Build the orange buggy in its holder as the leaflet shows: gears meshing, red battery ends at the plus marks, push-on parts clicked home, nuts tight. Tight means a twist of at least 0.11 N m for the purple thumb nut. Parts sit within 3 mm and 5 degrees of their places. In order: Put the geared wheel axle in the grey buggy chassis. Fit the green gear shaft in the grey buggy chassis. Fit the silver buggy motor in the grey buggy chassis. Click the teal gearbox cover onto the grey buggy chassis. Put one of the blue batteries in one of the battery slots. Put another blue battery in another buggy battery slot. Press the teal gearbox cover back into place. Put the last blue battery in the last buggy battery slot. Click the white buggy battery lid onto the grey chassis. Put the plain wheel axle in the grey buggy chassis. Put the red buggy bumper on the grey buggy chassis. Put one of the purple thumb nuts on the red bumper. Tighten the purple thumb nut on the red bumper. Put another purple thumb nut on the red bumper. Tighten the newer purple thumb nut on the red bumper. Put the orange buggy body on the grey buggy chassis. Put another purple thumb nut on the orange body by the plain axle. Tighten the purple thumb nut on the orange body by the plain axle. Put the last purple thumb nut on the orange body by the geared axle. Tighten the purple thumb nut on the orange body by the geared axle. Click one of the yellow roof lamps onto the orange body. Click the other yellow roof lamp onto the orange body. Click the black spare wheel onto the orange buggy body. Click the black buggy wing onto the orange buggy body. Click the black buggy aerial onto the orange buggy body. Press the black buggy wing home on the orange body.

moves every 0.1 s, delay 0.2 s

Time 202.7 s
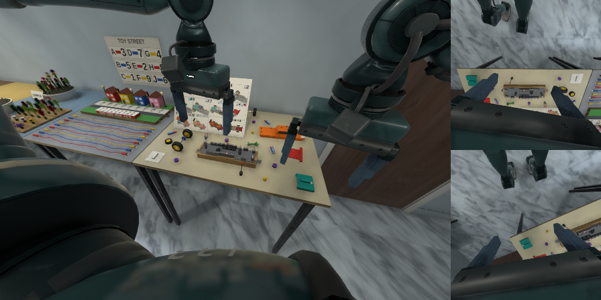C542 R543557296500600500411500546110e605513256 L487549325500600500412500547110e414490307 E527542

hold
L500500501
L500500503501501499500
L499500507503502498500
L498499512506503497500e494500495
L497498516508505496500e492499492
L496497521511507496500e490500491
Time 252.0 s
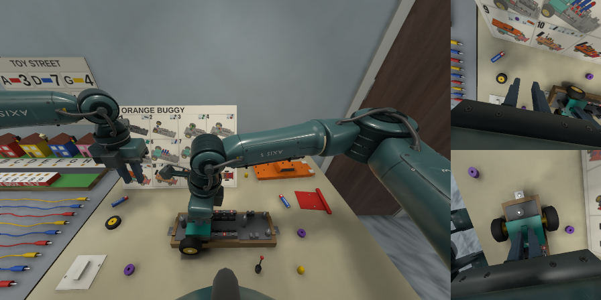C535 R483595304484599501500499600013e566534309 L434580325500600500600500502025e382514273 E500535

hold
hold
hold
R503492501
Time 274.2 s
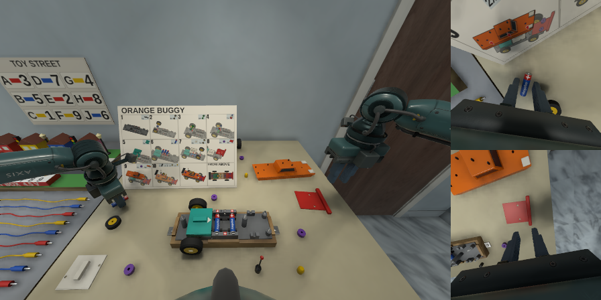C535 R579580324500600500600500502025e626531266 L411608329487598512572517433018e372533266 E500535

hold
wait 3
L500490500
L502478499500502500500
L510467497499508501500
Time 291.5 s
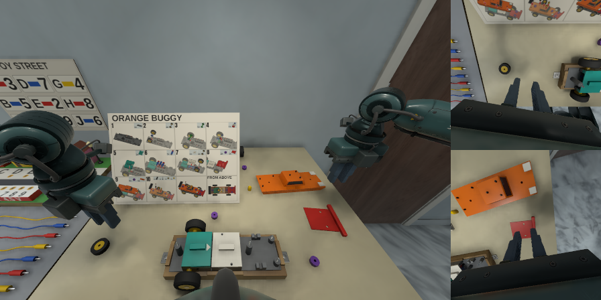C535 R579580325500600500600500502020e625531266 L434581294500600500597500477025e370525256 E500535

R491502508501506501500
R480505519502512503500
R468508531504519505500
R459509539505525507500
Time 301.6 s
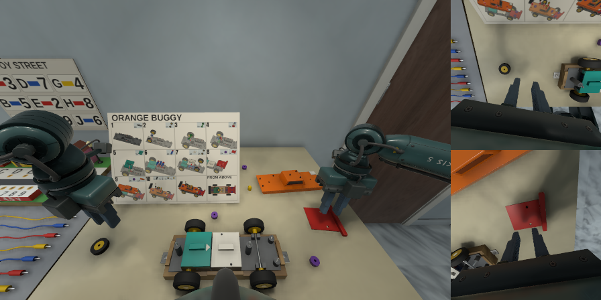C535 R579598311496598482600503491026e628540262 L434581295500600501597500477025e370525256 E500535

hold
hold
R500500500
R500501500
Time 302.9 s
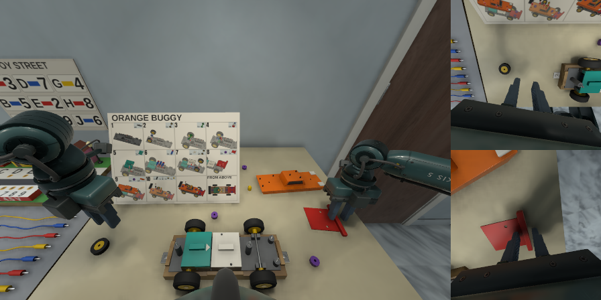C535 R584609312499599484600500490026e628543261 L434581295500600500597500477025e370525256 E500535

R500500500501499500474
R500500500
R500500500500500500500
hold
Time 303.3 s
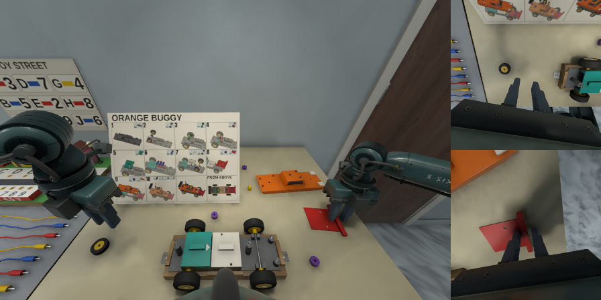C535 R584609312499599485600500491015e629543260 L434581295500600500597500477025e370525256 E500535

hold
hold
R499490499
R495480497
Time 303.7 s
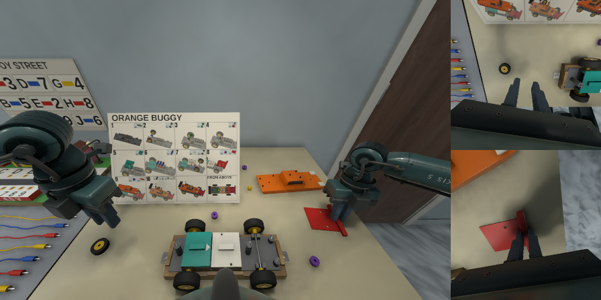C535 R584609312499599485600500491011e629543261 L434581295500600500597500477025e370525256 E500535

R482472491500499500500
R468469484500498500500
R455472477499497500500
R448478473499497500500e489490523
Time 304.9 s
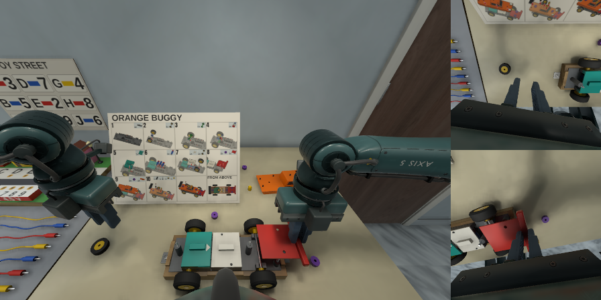C535 R538592288500599484600500500011e612534286 L434581295500600500597500477025e370525256 E500535

hold
hold
R500504500
R500507500501499500500
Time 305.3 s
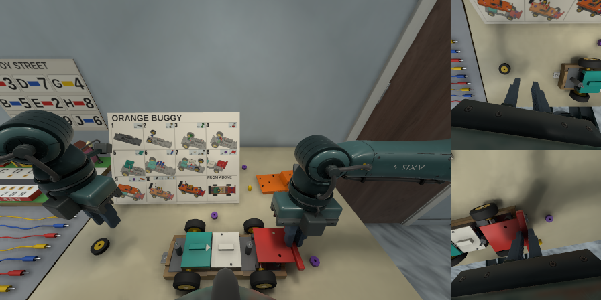C535 R538592288500599484600500500011e612535286 L434581295500600500597500477025e370525256 E500535

R500509500
R499509499501500500500
R499509499
R500508500
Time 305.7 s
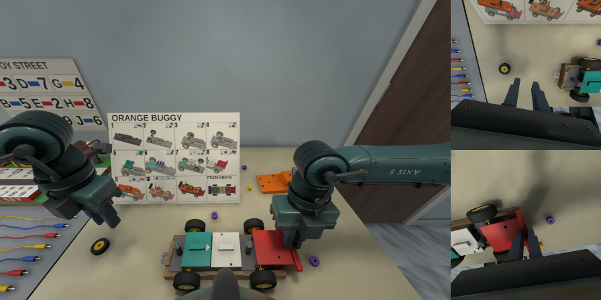C535 R537596288500599485600500501011e611537287 L434581295500600500597500477025e370525256 E500535

R500506500
R500504500
R500502500
hold
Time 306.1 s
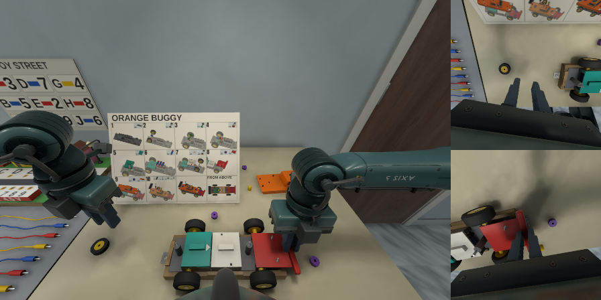C535 R537598288500599485600500501011e611538287 L434581295500600500597500477025e370525256 E500535

hold
R500501500500500500510
R500500500500499500507
hold
hold
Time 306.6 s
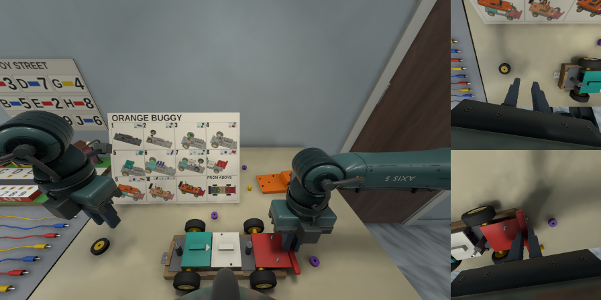C535 R537598288499599485600501501018e612538287 L434581295500600500597500477025e370525256 E500535

hold
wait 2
R501492502
R502486506500501500500
R507487522500506500500
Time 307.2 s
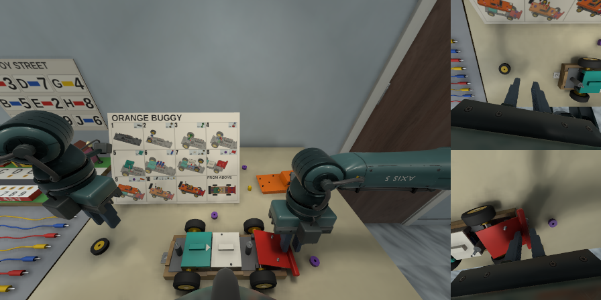C535 R537597288500599485600500502018e612537286 L434581295500600500597500477025e370525256 E500535

R513493539500510500500
R518499550500512500500
R519503553501513500517e500500499
R515504556501514499500e496500505
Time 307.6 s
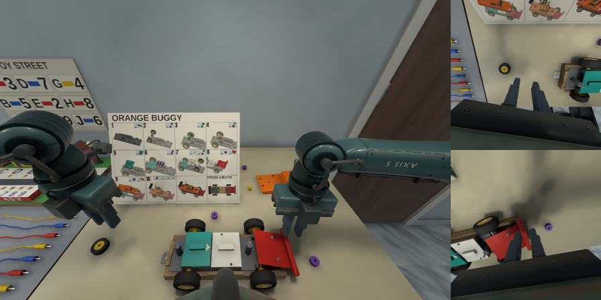C535 R541593300498599485600501492018e613537284 L434581295500600501597500477025e370525256 E500535

R509504558501515499500e489501512
R500505558500516500500e479501520
R492506557500516500500
R483506556501516500500
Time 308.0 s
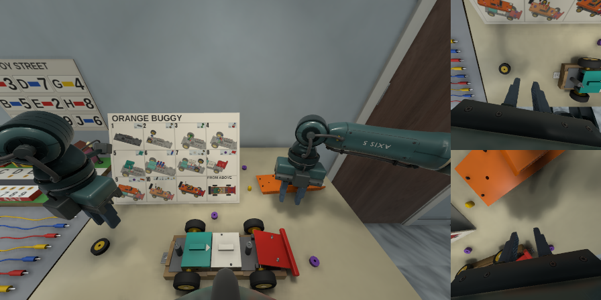C535 R547595327495599486595500468035e609537289 L434581294500600500597500477025e370525256 E500535

R476506554501516500500
R471506551501516500500
R468505550500515500500
R466505547500514500500
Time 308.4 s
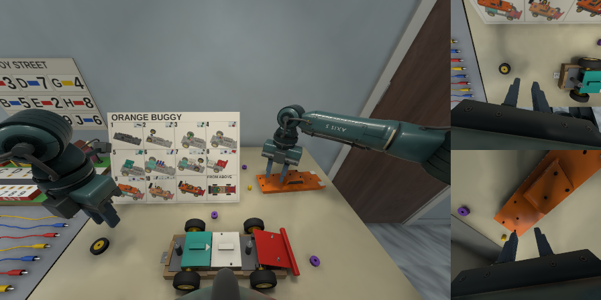C535 R540597347492599487586500449035e592538301 L434580295500600501597500477025e370524256 E500535

R465505544501514500500
R470504534501511500500
R478503523501507500500
R487502513501504500500
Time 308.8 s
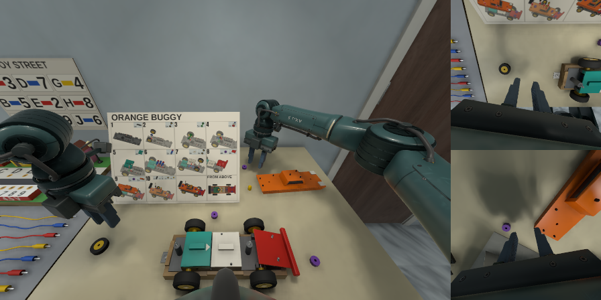C535 R525599368490599488573499431035e567541309 L434580295500600501597500477025e370524256 E500535

hold
hold
hold
R499506500500494500500
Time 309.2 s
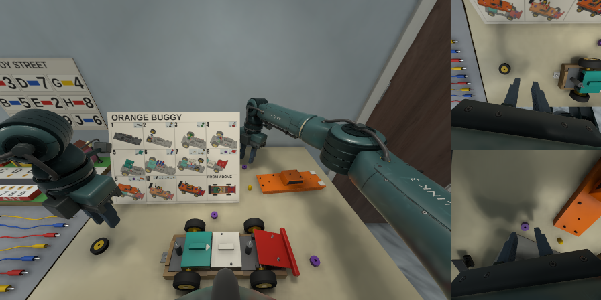C535 R522599371489599489570500429035e560541310 L434580295500600500597500477025e370524256 E500535

R498513500500489501500
R497518499500489501500
R498519499500491500500
R499516499
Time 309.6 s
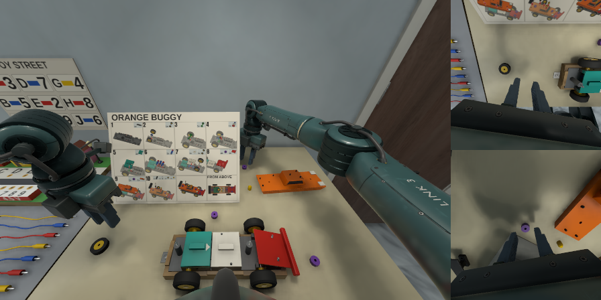C535 R521604371490599488578500437035e558544310 L434580295500600500597500477025e370524256 E500535

R499512499
R499506499
hold
hold
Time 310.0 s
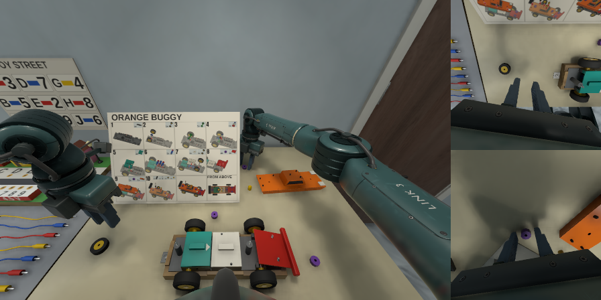C535 R521609370491599487581500441035e557547310 L434580295500600500597500477025e370524256 E500535

hold
R500500500500500500475
hold
hold
hold
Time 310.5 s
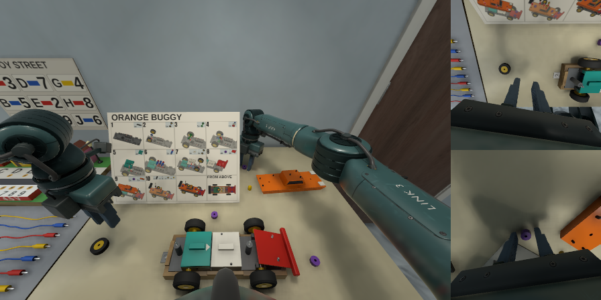C535 R521609370491599487580500441022e557547310 L434580295500600500597500477025e370524256 E500535

hold
hold
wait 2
R502492499501497500500
R506483497502491501500
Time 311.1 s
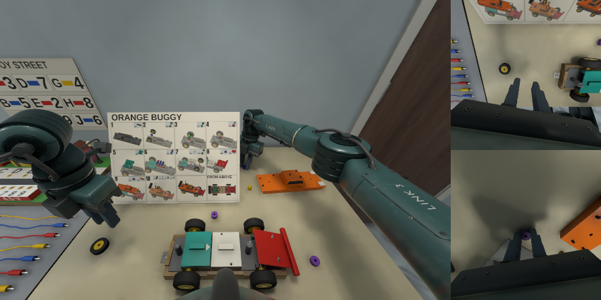C535 R521609370491599487580500441020e557547310 L434580295500600500597500477025e370524256 E500535

R516482492503476502500
R525488486505461502500
R531494484506453502500
R532497483505451502500
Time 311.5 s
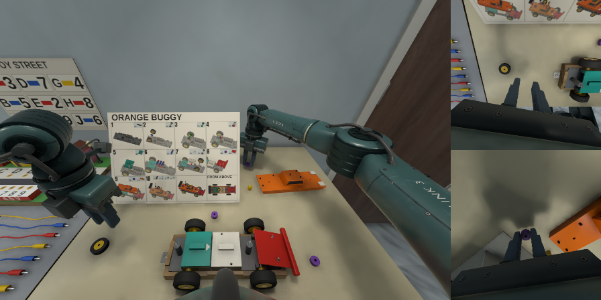C535 R529603366493599490598505480020e569543309 L434580295500600500597500477025e370524256 E500535

R531499481504451502500
R529498479505450501500
R528495477505450500500
R525492474505451499500e536490481
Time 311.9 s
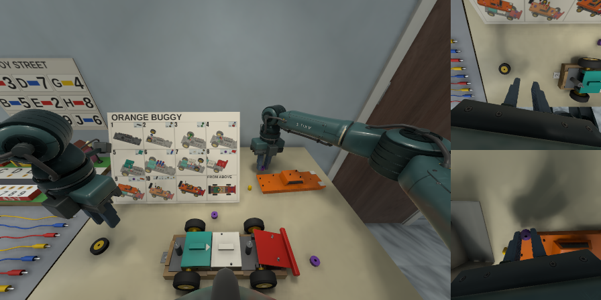C535 R540602359496600493590506543020e588541303 L434580295500600500597500477025e370524256 E500535

R519489471505451498500
R512487468505451497500
R499487469504451496500
R487490472503451495500
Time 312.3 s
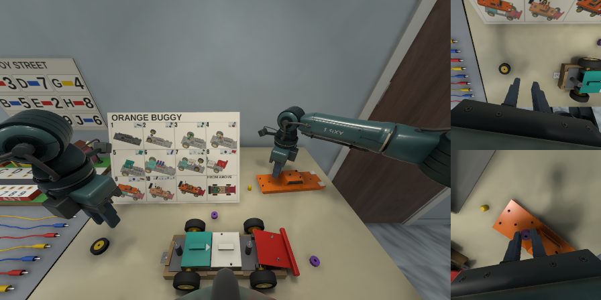C535 R548597345501600502530498595020e602538295 L434581295500600500597500477025e370524256 E500535

R478492474502450494500
R474493475502450494500
R471494476501451493500e486491509
R470495479501454493500e482490511
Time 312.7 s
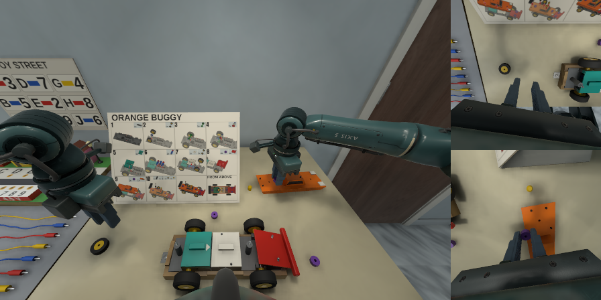C535 R540594335506600508466495594020e602536294 L434581295500600500597500477025e370524256 E500535

R474497483500463494500
R482498488500474495500
R490499494500486498500
hold
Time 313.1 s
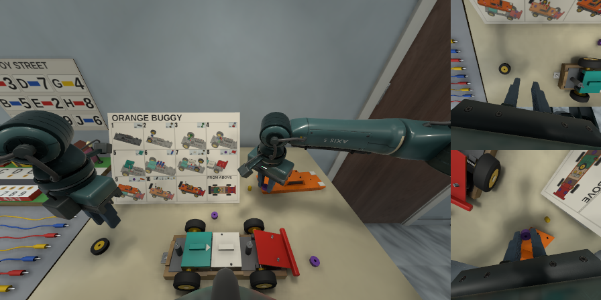C535 R529592327509599513419500559020e596533298 L434581295500600500597500477025e370525256 E500535

R500500500
hold
B499500500
B491500500
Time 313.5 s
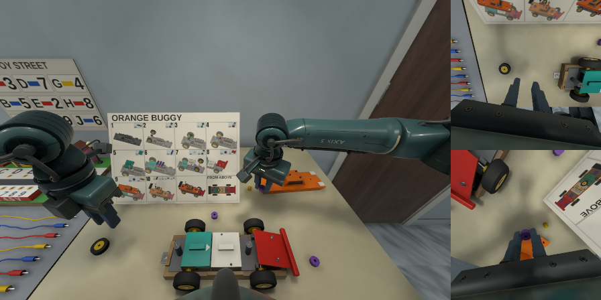C535 R529592327509599513418500558020e595533299 L434581295500600500597500477025e370525256 E500535

B476500500
B461500500
B450500499
B446500499
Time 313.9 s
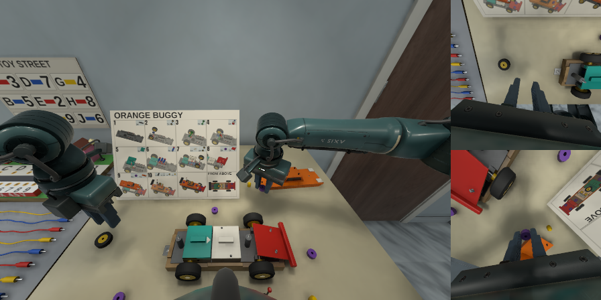C535 R529592327509599513419500558020e595533298 L434581294500600500597500477025e370524256 E500535

B449500500
B458500500
B472500500
B488500500
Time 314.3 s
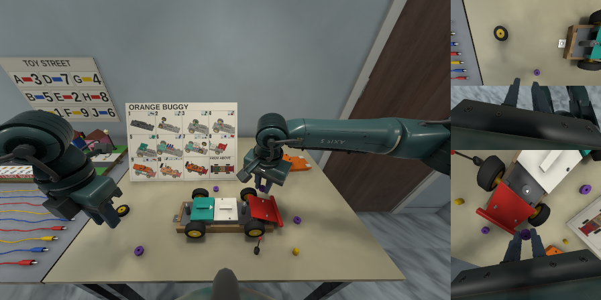C535 R529592327509599513419499558020e595533299 L434581295500600501597500477025e370525256 E500535

hold
hold
hold
hold
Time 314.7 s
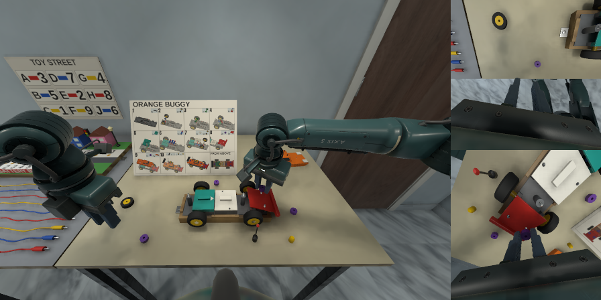C535 R529592327509599513419500558020e595533298 L434581294500600500597500477025e370525255 E500535

hold
hold
R500504500
R500507501499500499500
R500508501
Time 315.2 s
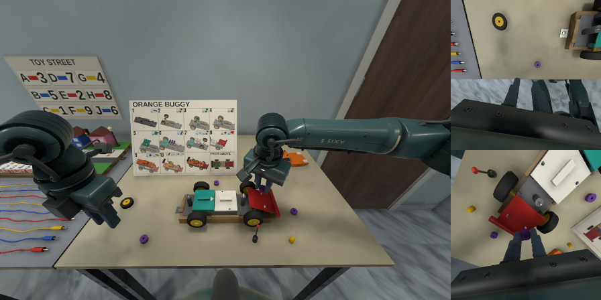C535 R529593327509599513419500558020e595533299 L434581295500600500597500477025e370525256 E500535

R500508501
R500507500
R500505500
hold
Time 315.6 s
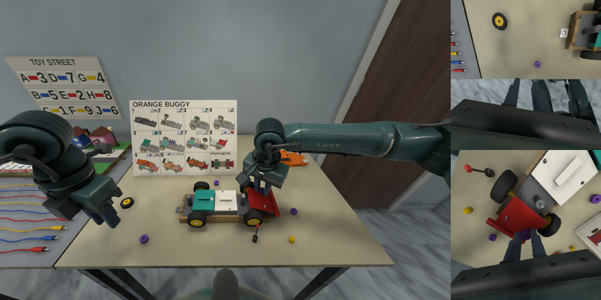C535 R529596328509599512419501558020e595534299 L434581295500600500597500477025e370525256 E500535

hold
R500501500500500500510
hold
R500500500
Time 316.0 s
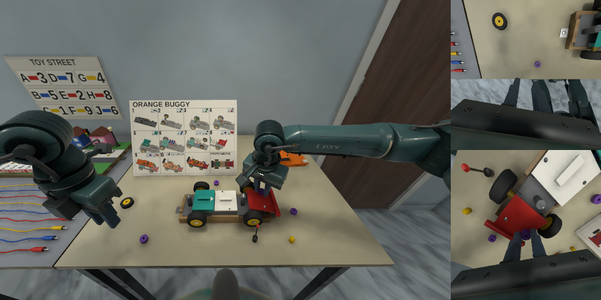C535 R529597328509599512419501558022e595535299 L434581295500600500597500477025e370525256 E500535

hold
hold
hold
hold
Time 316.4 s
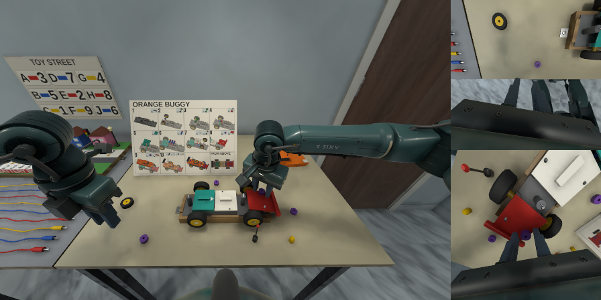C535 R529597328509599512419501558030e595535299 L434581295500600500597500477025e370525256 E500535

R500500499
hold
hold
R500499500499500501500
R500499500493500505500
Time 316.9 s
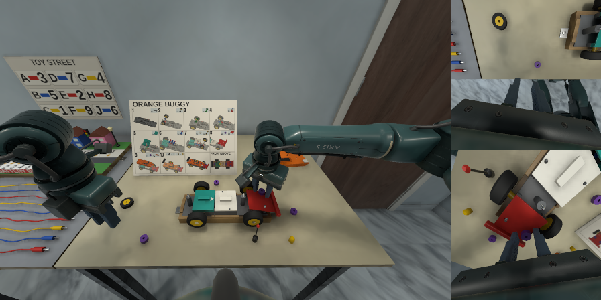C535 R529597327509599512419501558030e595535299 L434581295500600500597500477025e370525256 E500535

R500500500487500509500
R500501500490500507500
R500501500496500503481
hold
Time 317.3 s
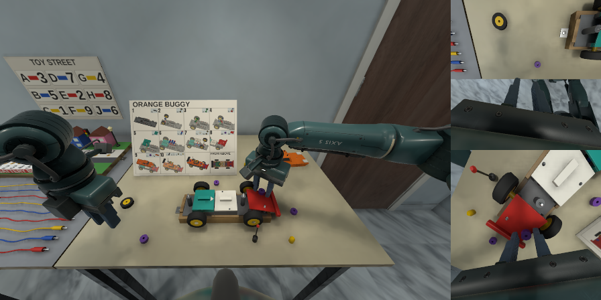C535 R529597327500600499419501558030e597537298 L434581295500600500597500477025e370525256 E500535

hold
hold
hold
hold
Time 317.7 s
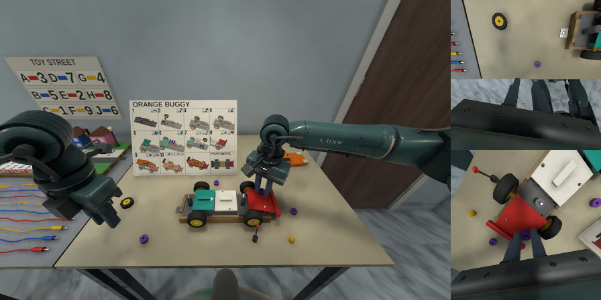C535 R529596327500600499419501558020e597537298 L434581295500600500597500477025e370525256 E500535

R500501500500523500500
R500501500500546499500
R500501500500556499500
R500501500500556500500e499495500
R500501500500557500500
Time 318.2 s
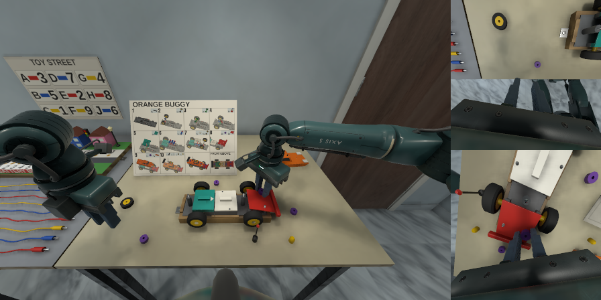C535 R529597327500600499470501595020e597537298 L434581295500600500597500477025e370525256 E500535

R500501500500557500500
R500501500500557500500
R500501500500557500500
R500501500500557500500
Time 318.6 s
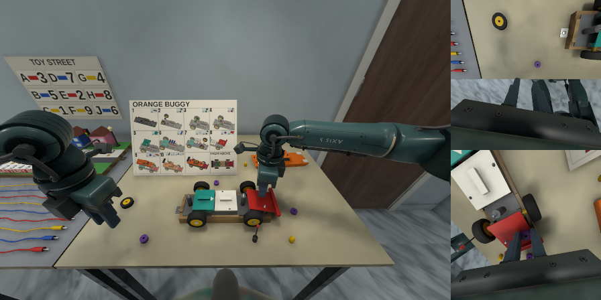C535 R529596327500600499541501591020e597536298 L434581295500600500597500477025e370525256 E500535

R500501500500556500500
R500501500500556500500e499495500
R500501500500557500500
R500501500499557500500
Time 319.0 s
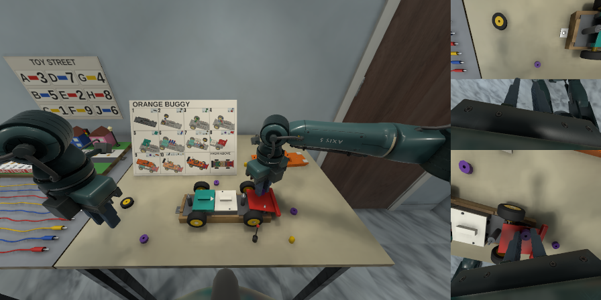C535 R529596327500600500598500520020e597535298 L434581295500600501597500477025e370525256 E500535

R500501500499557500500
R500501500500557500500
R500501500500557499500
R500501500500557500500
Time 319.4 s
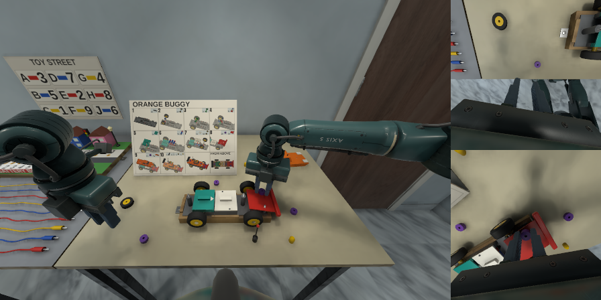C535 R529596327500600499580500440020e597534298 L434581295500600501597500477025e370525256 E500535

R500501500500557500500e499495500
R500501500500556500500
R500501500500553500500
R500501500499534500500
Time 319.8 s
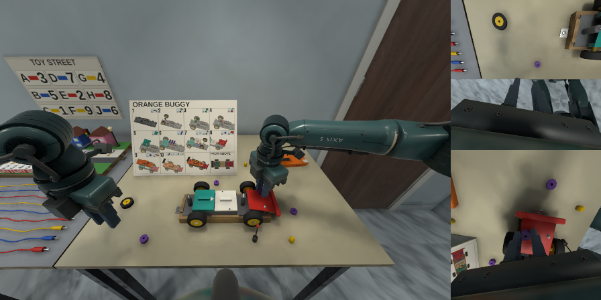C535 R529597327500600500520500402020e597533298 L434581295500600501597500477025e370525256 E500535

R500501500499509500510
R500501500500477500506
R500501500500452500500
R500500500500441500500
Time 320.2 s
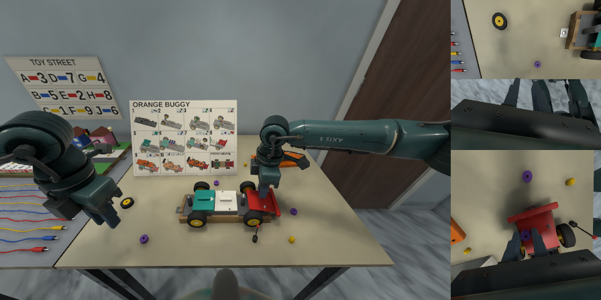C535 R529597327500600499514499401026e597533298 L434581294500600500597500477025e370525256 E500535

R500500500500440500500e500500500
R500500500500440500500
R500499500500440500500
R500500500500440500500
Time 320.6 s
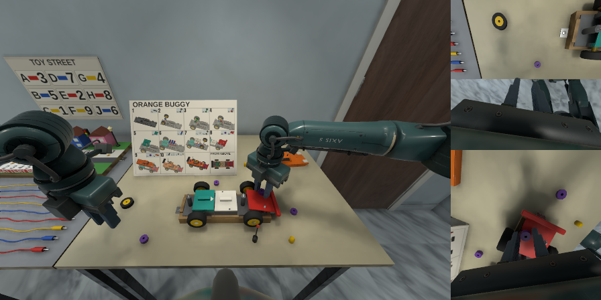C535 R529597327501600499580499439026e597534298 L434581295500600500597500477025e370525256 E500535

R500500500500439501500
R500500500500439501500e500502500
R500500500500440500500
R500500500500440500500
